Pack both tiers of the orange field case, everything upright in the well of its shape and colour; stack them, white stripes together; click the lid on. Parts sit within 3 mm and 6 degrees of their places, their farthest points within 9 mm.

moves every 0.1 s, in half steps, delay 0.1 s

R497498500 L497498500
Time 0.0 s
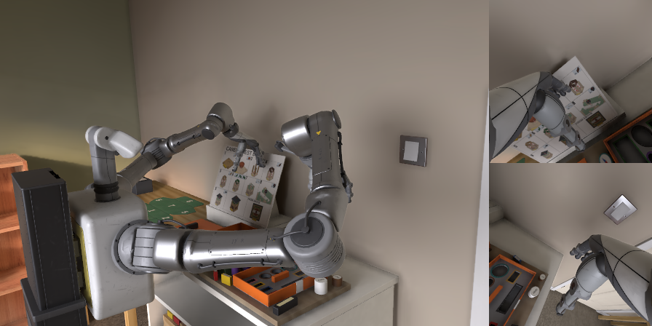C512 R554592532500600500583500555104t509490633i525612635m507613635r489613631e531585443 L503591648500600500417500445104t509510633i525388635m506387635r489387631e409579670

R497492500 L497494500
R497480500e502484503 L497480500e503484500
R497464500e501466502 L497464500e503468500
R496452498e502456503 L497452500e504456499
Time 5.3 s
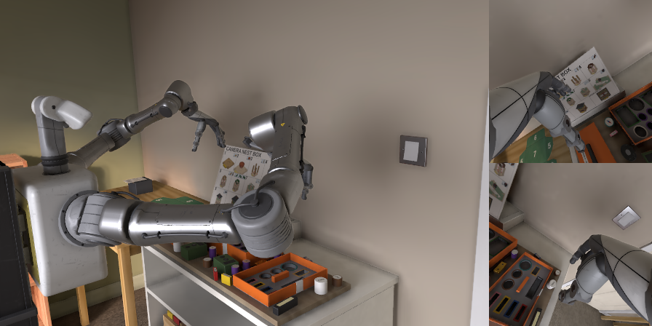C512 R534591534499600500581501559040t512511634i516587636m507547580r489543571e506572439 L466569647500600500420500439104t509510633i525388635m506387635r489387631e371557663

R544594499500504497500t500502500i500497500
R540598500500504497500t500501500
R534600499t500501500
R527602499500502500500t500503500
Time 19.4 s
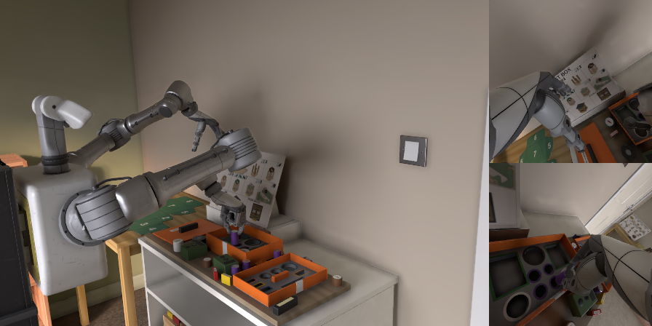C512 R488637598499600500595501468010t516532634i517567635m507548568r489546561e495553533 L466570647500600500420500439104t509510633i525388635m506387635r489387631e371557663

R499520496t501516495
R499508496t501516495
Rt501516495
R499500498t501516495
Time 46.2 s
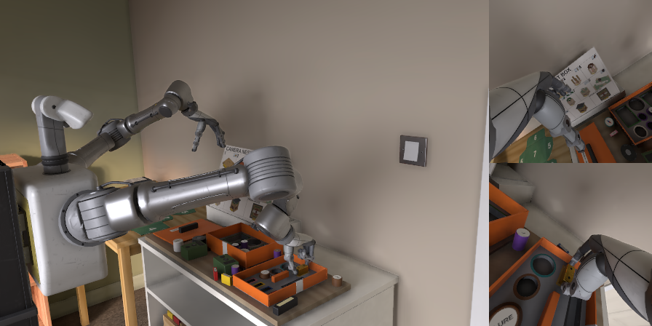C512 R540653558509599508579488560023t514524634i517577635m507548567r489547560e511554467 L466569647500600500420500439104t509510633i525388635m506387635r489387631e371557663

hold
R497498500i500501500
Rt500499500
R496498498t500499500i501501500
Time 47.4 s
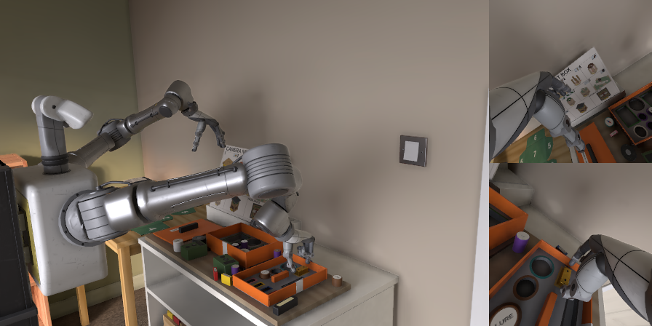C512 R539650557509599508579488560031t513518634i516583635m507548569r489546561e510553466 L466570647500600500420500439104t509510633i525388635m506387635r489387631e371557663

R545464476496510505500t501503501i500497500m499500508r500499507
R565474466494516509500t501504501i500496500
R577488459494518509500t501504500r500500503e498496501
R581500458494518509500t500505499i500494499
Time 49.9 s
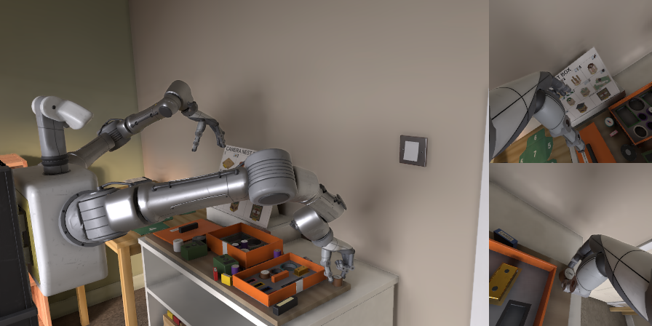C512 R565655544500600500590500544016t515529634i516574635m506547580r489544571e511556466 L466569647500600500420500439104t509510633i525388635m506387635r489387631e371557663

R497494500t500499500i500499500
R497484500t500505499i501493499m500500499r500500499
R497472500t501512497i502487497m500500496r500500497
R497452500t501517495i502484495
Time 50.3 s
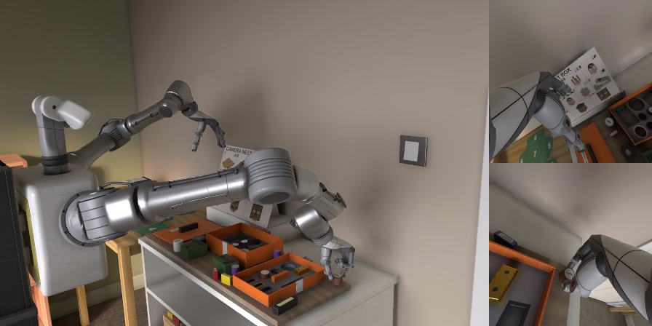C512 R565653544500600500590500544014t515529634i516573635m506547579r489544571e511555466 L466570647500600500420500439104t509510633i525388635m506387635r489387631e371557663

R491436502500502500500t501516496m500500497r500500497
R462440513500510500500t501517496i502484496m500500497r500500497e489460506
R428456527500518500500t501517496m500500497r500500497e491458524
R408476537500522500500t501517496m500500497r500500497e495466539
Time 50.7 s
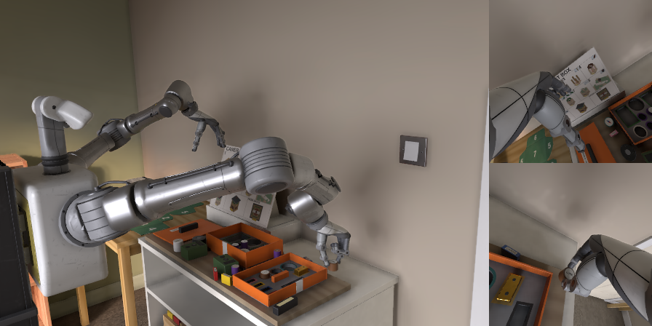C512 R560641546500600500592500540013t515531634i517572635m507547574r489544567e509549464 L466569647500600500420500439104t509510633i525388635m506387635r489387631e371557663

R402492539498524501500t501516495i502484495m500500497r500501497e497474552
R401502538498524501500t501516495m500500497r500501497
R402508537498524501500t501516495m500500497r500501497
R402514537498524501500t501516495m500501497
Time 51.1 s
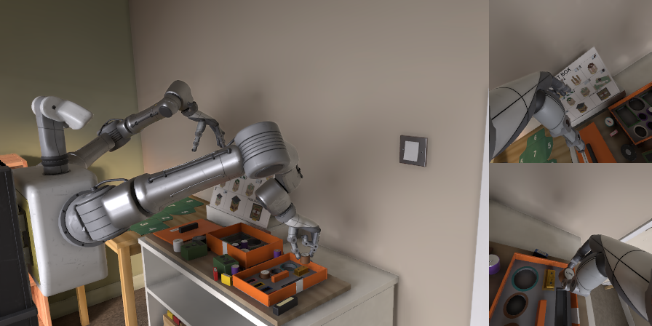C512 R539640554500600501597500523013t515531634i517572635m507547571r489545563e508543473 L466570647500600500420500439104t509510633i525388635m506387635r489387631e371557663

R405520537499522498500t501517495r500501498
R425528530499518498500t501517495
R449534519498512501500t501517495m500501499r499502499
R473528508500506503500t501516495
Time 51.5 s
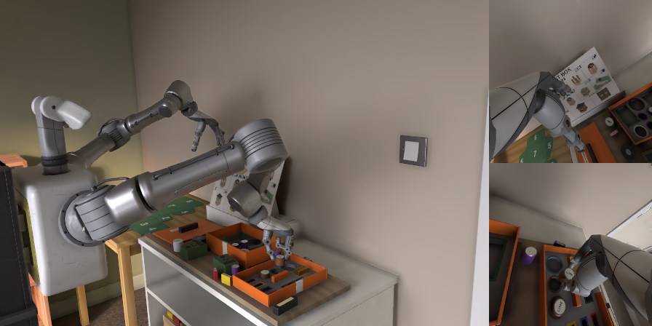C512 R522645561501600500600499508013t515531634i516572635m507548568r489546561e508543488 L466570647500600500420500439104t509510633i525388635m506387635r489387631e371557663

R490520500t501516495
R499512498t501516495
R499504498t501517496
Rt501517496
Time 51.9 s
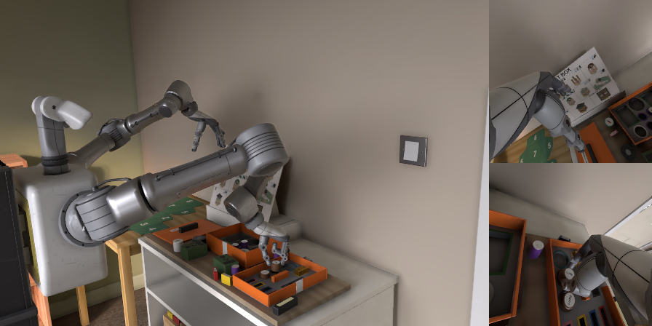C512 R520649562500600500600500506014t515531634i516572635m507549567r488547560e508546492 L466569647500600500420500439104t509510633i525388635m506387635r489387631e371557663

Rt501517496
Rt501517495
Rt501517495
Rt501517495
Rt501517495
Rt501517495
R500498497t501517495
Rt501517495
Rt501517495
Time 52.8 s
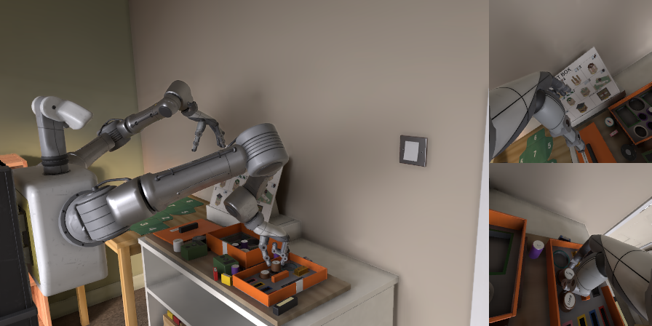C512 R520649562500600500600500507014t515531634i516572635m507549567r488547560e508546492 L466570647500600500420500439104t509510633i525388635m506387635r489387631e371557663

Rt501517495
Rt501517495
R499500498t501517495
R496502498499500498500t501517495
R496504498t501517495
R497506500t501517495
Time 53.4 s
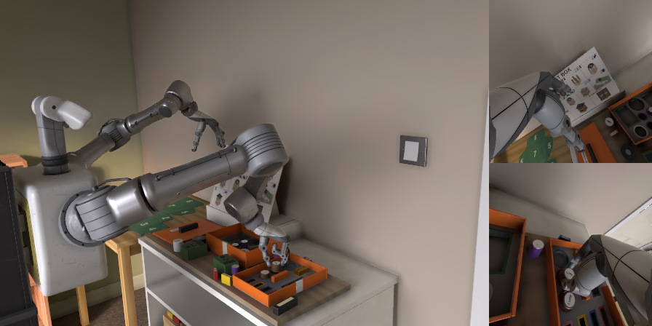C512 R520650562500600499600500507014t515531634i516572635m507549567r488547560e508546492 L466570647500600500420500439104t509510633i525388635m506387635r489387631e371557663

R499508498t501517495
R499510498t501517495
R499508498t501517495e500504510
Rt501517495
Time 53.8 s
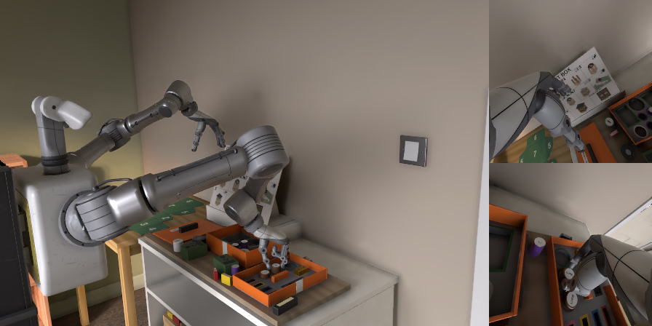C512 R520652562500600499600500507014t515531634i516572635m507549567r488547560e509547493 L466570647500600500420500439104t509510633i525388635m506387635r489387631e371557663

Rt501517495
Rt501517495
Rt501517495
R499500498t501508498i501492498
R499506498497502500500t500499500i500499500
R499508498i500501500
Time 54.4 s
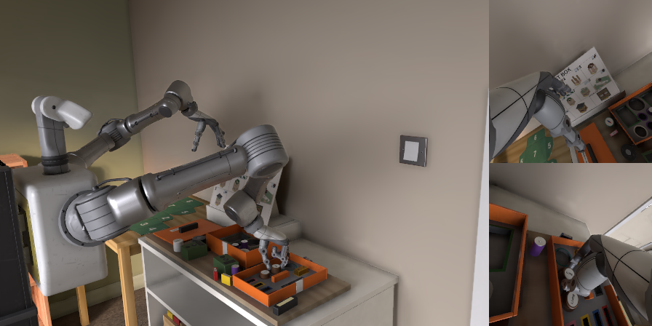C512 R520652562500600499600500507014t515531634i516572635m507549567r488547560e509547494 L466570647500600500420500439104t509510633i525388635m506387635r489387631e371557663

hold
Rt500500499i500501500
Rt500499500i500501500
Rt499496500i500504500
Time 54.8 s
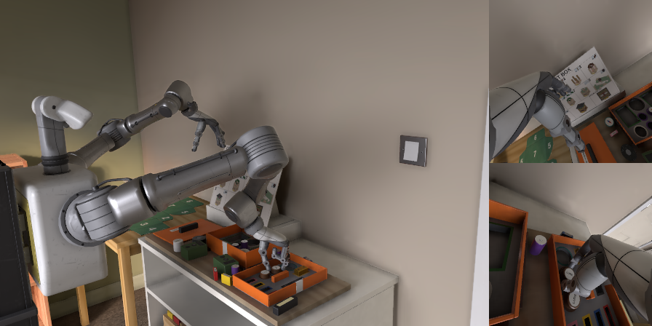C512 R520654562500600498600500506017t515529634i516574635m507549567r488547560e509548495 L466570647500600500420500439104t509510633i525388635m506387635r489387631e371557663

R499496498
R499490498t499496500m500499503r500499503
R499478498i500501500m500499506r500499505
R499464506500496500500t500499500m500499506r500499506
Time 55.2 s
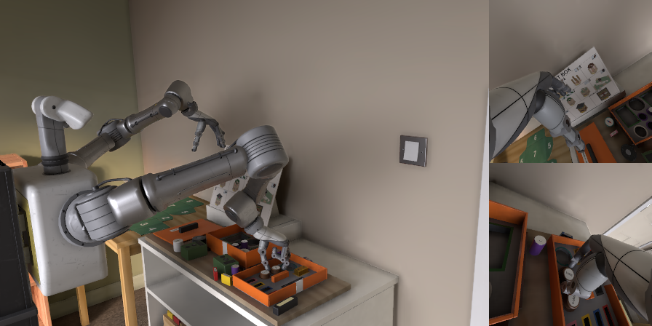C512 R520653562500600498600500506022t514525634i516578635m507549568r488547561e508547495 L466570647500600500420500439104t509510633i525388635m506387635r489387631e371557663

R501448517500490500500m500500507r501499506
R504444535500482500500m500499508r501498507
R506452554502472499500t500505499i500495499m500499505r501498504
R508468567503466500500t500501500i500499500m500500503r500499502
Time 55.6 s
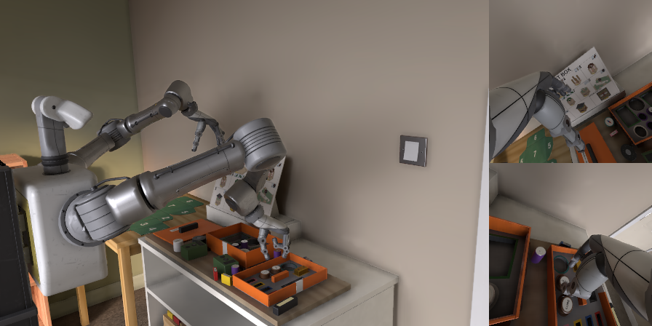C512 R521643566501600498599500513023t514524634i516578635m507547577r489545569e507542493 L466569647500600500420500439104t509510633i525388635m506387635r489387631e371557663

R510484570503466500500t500502500i500498500
R509502561503470500500t500507499i501493499m500500499r500500499
R504516548503474500500t499500500i500499500m500500501r500500501
R503522530503482500500t500506499i500494499m500500499r500500499
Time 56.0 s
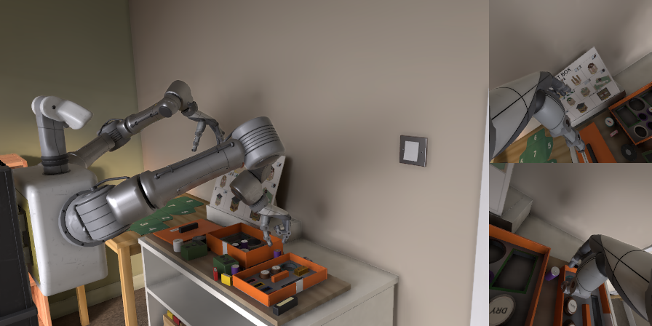C512 R523640580501600499593500537017t515527634i517575635m507547580r489544571e507543497 L466570647500600500420500439104t509510633i525388635m506387635r489387631e371557663

R501522512t499496501i499503501m500500501r500500501
R498516501
R499508498
hold
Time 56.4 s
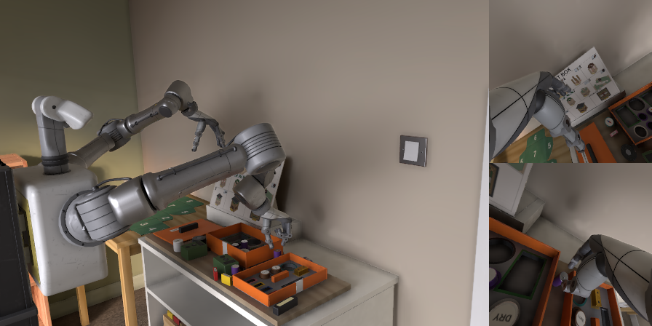C512 R523644585500600500590500544017t515527634i516574635m507547580r489544571e507547499 L466570647500600500420500439104t509510633i525388635m506387635r489387631e371557663

hold
hold
R499508498501500502500
R499518498e502510509
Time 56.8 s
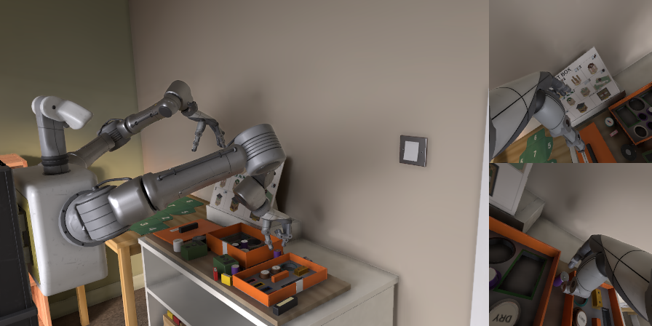C512 R523645585500600500590500544019t514526634i516575636m507547580r489544571e507547500 L466570647500600500420500439104t509510633i525388635m506387635r489387631e371557663

R499520498
R499516498t501503500i500497500
R496512498t501506500i500494500
Rt501506500
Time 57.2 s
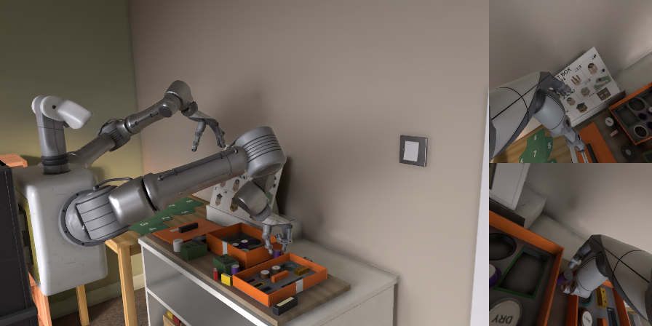C512 R524649585500600500590500544018t515526634i516575636m507547580r489544571e508549501 L466570647500600500420500439104t509510633i525388635m506387635r489387631e371557663

Rt501505500i500494500
R499498498t501504500i501494500
Rt500503499i500495499
Rt501510497i502490496m500500498r500500497
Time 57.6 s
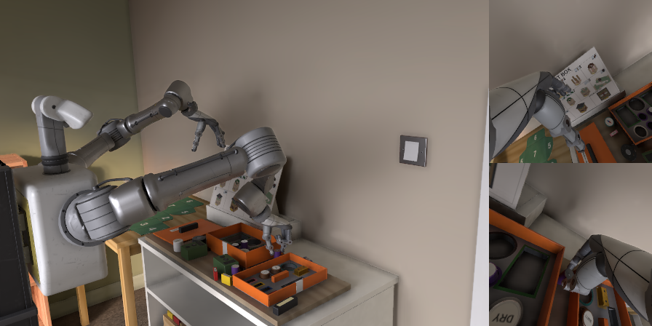C512 R523649585500600500590500544011t515531635i517569636m507547580r489544571e508549501 L466570647500600500420500439104t509510633i525388635m506387635r489387631e371557663

R499498498t501517495i502484494m500500496
R499496498t502518494i503484494r500500497
R499484498t501518495m500500497r500500497
R499472498t501517495m500500497r500500497
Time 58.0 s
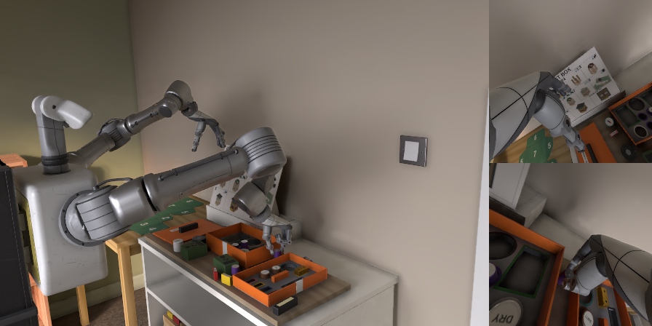C512 R523649585500600500590500544009t516532634i517568635m507547577r489544569e508549501 L466570647500600500420500439104t509510633i525388635m506387635r489387631e371557663

R499454498t501517495i502484495m500500497r500500497
R497438500t502517495m500500497r500500497
R492422503t502517495m500500497r500501497
R481420512t502517495m500500497r500501497
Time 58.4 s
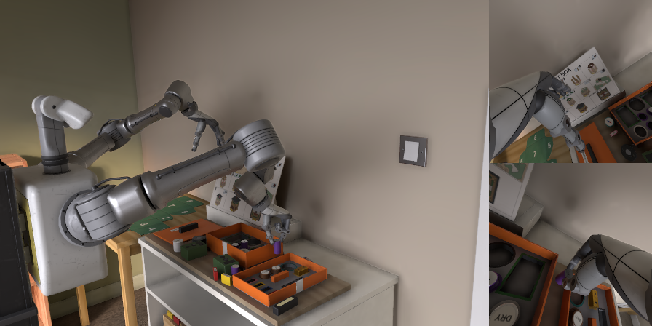C512 R523638585500600501590500544009t516532634i517568635m507547573r489544564e507544498 L466570647500600500420500439104t509510633i525388635m506387635r489387631e371557663

R457442530t502517495m500500497r500501497
R435470550t502517495m500501497e478484557
R425490560t502517495r500501499e476494574
R423500561t502517495m500501498r499502499e474500578
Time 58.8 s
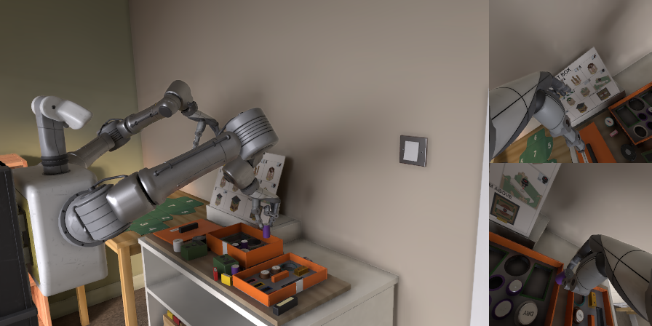C512 R513628593500600501590500544009t516532634i517568635m507548569r489545561e503538503 L466570647500600500420500439104t509510633i525388635m506387635r489387631e371557663

R424506558t502517495m500501499e472506579
R424512555t502517495e471512577
R426522554t502517495e470520576
R435530550t502517495e472528572
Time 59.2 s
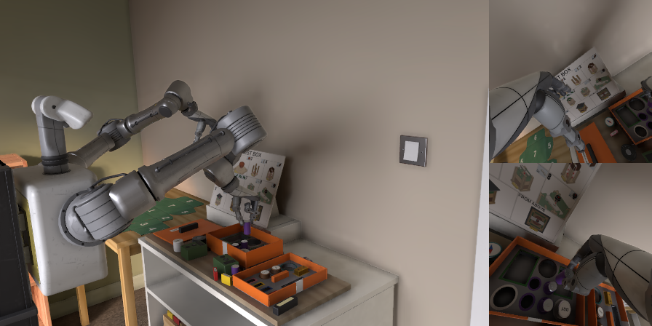C512 R497631606500600500590500544010t516532634i517568635m507549568r488547560e497538519 L466570647500600500420500439104t509510633i525388635m506387635r489387631e371557663

R459540531t502517495e482530552
R483546511t502517495
R496536498t502517495
R499520496t502517495
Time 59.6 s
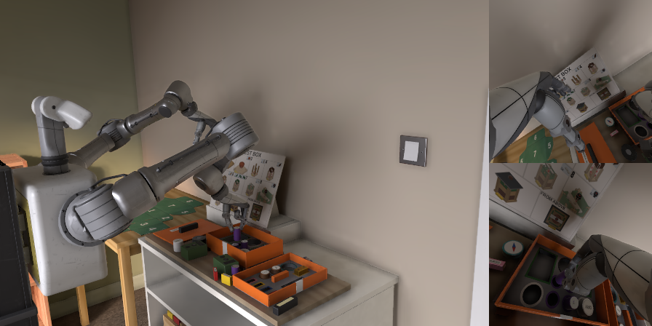C512 R489640612500600500590500544010t516532634i517568635m507549568r488547560e493543530 L466570647500600500420500439104t509510633i525388635m506387635r489387631e371557663

R500508497
R499504498
hold
hold
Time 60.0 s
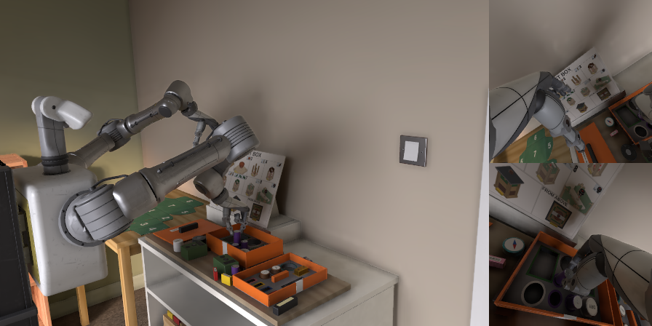C512 R489642612500600500590500544010t516532634i517568635m507549568r488547560e493545532 L466570647500600500420500439104t509510633i525388635m506387635r489387631e371557663

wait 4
R499496496
hold
hold
hold
R499500496
R499502496
R499506496500498500500
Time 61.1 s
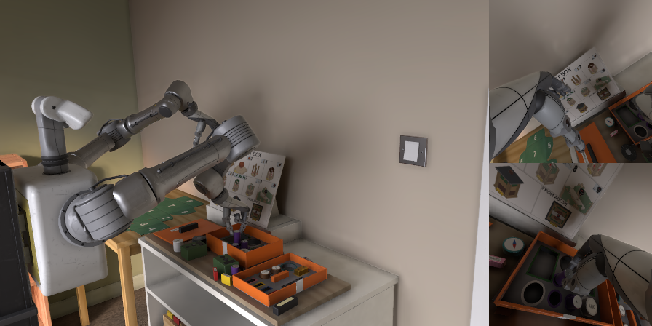C512 R489642612500600500590500544010t516532634i517568635m507549568r488547560e493545531 L466570647500600500420500439104t509510633i525388635m506387635r489387631e371557663

R500508497
R500508497
R500508497
hold
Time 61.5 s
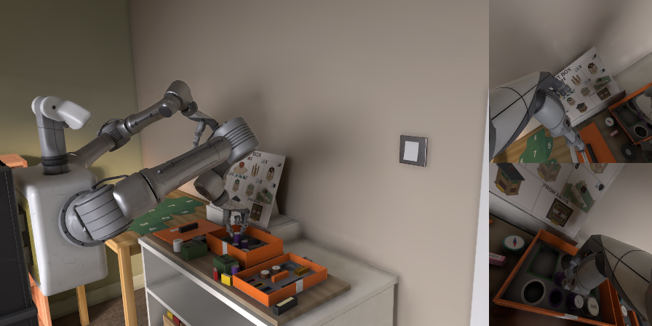C512 R489644612500600500589500545010t516532634i517568635m507549568r488547560e493546532 L466570647500600500420500439104t509510633i525388635m506387635r489387631e371557663

hold
hold
R499506498498500501500
R499512498498500504500t502513496i502488496
